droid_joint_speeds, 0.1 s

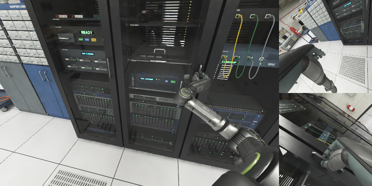R joints 11 55 111 -40 -99 158, 550 -753 1016, 73 -68 10, -68 -73 5, 5, tips 18 45 148, 25 67 149, 5 68 149, -15 67 145, -33 70 130. L joints 22 136 124 119 -54 37, 443 406 1183, 0 0 -100, -100 0 0, 114, tips 18 13 147, 25 -124 148, 5 -124 149, -15 -125 145, -33 -123 122. Torso joints 580. Camera 129 -48 1331, 72 -45 -53, -53 -85 0

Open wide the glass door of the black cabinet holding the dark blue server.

[0.00, 0.00, 0.00, 0.00, 0.00, 0.00, 1.00, 0.000, 0.010, 0.000, 0.000, -0.017, 0.000, 0.000, -0.010, 0.000, 0.000, -0.014, 0.000, -0.001, -0.014, 0.000, 0.00, 0.00, 0.00, 0.00, 0.00, 0.00, 0.00, 0.000, 0.000, 0.000, 0.000, 0.000, 0.000, 0.000, 0.000, 0.000, 0.000, 0.000, 0.000, 0.000, 0.000, 0.000, 0.000]
